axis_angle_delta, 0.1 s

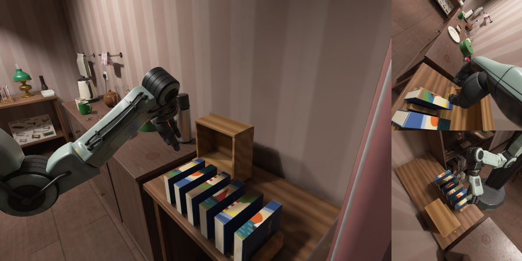R 582 -204 201, 27 -18 -95, 59 80 2, 35, tips 20 30 149, 27 83 150, 5 83 150, -16 84 145. Camera 52 -573 525, 81 42 -40, 44 -90 -6

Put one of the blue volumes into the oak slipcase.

position: -1.3 -3.6 -2.7; rotation: -0.28 -0.31 0.91 6.1; gripper: 3.5; thumb: 0.0 0.0 0.0; index: 0.0 0.0 0.0; middle: 0.0 0.1 0.0
